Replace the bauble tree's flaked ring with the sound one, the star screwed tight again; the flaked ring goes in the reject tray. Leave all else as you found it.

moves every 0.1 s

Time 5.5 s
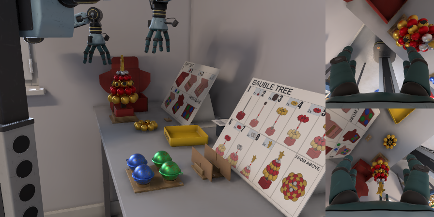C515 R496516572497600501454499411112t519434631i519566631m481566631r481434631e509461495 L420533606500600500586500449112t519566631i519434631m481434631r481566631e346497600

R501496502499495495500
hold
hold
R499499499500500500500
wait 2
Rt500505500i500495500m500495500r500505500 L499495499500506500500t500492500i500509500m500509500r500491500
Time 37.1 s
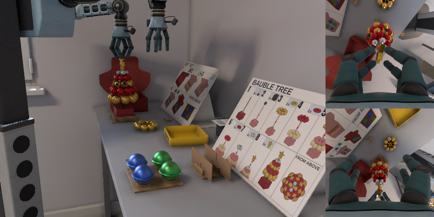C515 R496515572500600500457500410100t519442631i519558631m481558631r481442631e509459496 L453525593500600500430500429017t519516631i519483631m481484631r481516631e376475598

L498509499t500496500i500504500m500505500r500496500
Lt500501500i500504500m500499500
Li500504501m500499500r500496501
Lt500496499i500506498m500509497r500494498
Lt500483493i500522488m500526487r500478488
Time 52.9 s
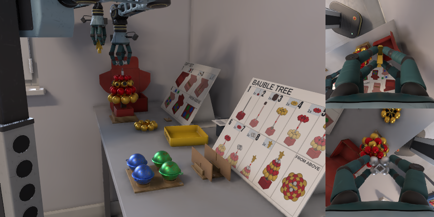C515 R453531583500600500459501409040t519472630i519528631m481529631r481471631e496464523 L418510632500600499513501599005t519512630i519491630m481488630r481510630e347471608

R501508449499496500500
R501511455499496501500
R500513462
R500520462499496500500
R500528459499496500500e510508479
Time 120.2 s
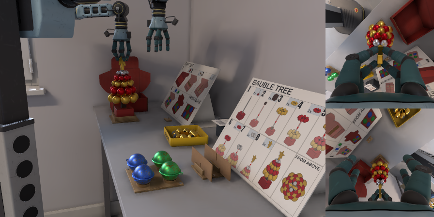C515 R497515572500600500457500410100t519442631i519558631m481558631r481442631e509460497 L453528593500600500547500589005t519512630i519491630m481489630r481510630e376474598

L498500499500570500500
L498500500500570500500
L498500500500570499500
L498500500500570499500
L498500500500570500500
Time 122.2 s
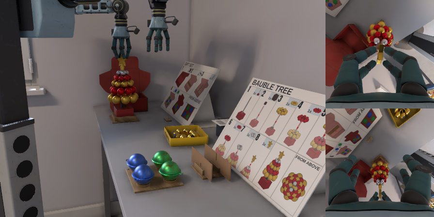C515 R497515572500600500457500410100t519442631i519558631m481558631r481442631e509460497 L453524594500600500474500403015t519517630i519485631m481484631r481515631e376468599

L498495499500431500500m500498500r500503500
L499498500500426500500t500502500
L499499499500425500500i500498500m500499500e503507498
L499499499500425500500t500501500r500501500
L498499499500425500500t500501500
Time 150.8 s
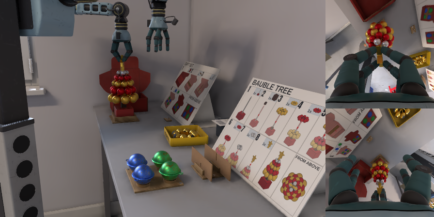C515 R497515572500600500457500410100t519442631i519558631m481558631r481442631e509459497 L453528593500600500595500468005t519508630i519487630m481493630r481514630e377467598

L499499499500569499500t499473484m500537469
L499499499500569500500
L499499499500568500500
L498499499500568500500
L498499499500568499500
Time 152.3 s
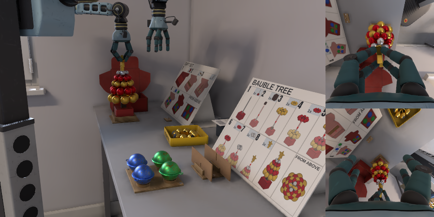C515 R497515572500600500457500410100t519442631i519558631m481558631r481442631e509459497 L453528593500600500405500470005t519508630i519487630m481493630r481514630e376467599

L498499499500507500500
hold
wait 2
Lt500480489i500532480m500530478r500469481
Lt500493497i500512495m500512494r500488495
Lt500501500i500499500m500499500r500501500
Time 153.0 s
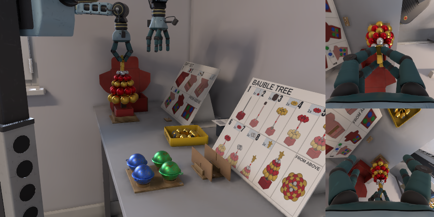C515 R497515572500600500457500410100t519442631i519558631m481558631r481442631e509459497 L453528593500600500403500476007t519509630i519486631m481492630r481515630e376467599

Lt500503500i500497500m500497500r500503500
Lt500505500i500496500m500496500r500505500
Lt500511500i500492500m500488500r500509500
Lt500509501i500492500m500488500r500506500
Li500496500m500492500r500501500
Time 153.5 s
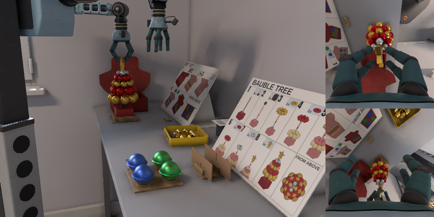C515 R497515572500600500457500410100t519442631i519558631m481558631r481442631e509459497 L453528593500600500403500476026t519520631i519477631m481480631r481523631e376467599

L499498500t500507500i500496500m500492500r500503500
L499492500t500518500i500486500m500483500r500515500
L499484500i500486500
L498471500
L496462502r500505500
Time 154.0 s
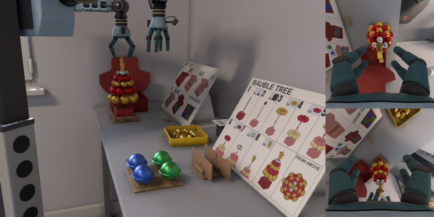C515 R497515572500600500457500410100t519442631i519558631m481558631r481442631e509459497 L453522593500600500403500476057t519537631i519464631m481464631r481537631e376465599

L488461510
L478467520
L467478534
L458487543
L455492547
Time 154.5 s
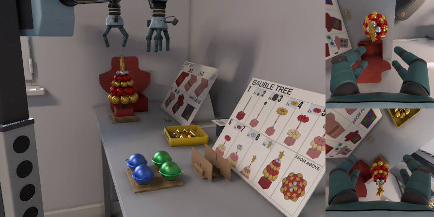C515 R497515572500600500457500410100t519442631i519558631m481558631r481442631e509459497 L442511605501600500403501476059t519538631i519463631m481463631r481538631e367460603

L457494544
L466496535
L477497523
L487498512
hold
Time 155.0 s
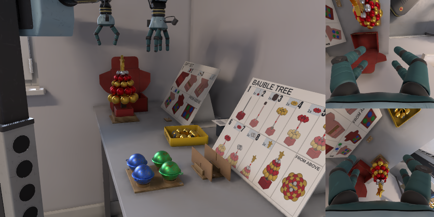C515 R496515572500600500457500410100t519442631i519558631m481558631r481442631e509459497 L431510617501600500403500476059t519538631i519463631m481463631r481538631e355459607

hold
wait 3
L499500500
L499501500
hold
hold
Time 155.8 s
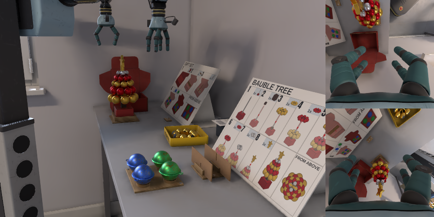C515 R497515572500600500457500410100t519442631i519558631m481558631r481442631e509459497 L431510618500600500403500476059t519538631i519463631m481463631r481538631e355459607

hold
hold
L498499499
hold
hold
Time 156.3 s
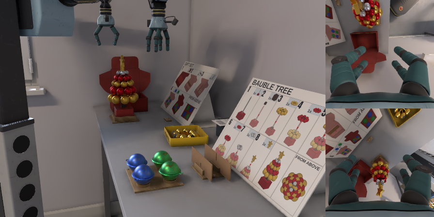C515 R497515572500600500457500410100t519442631i519558631m481558631r481442631e509459497 L431510617500600500403500476059t519538631i519463631m481463631r481538631e355459607

hold
hold
hold
hold
hold
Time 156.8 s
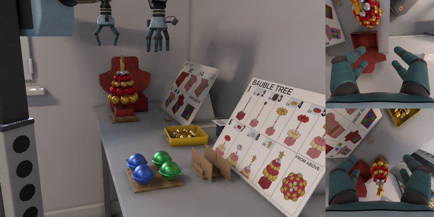C515 R497515572500600500457500410100t519442631i519558631m481558631r481442631e509459497 L431510617500600500403500476059t519538631i519463631m481463631r481538631e355459607

done
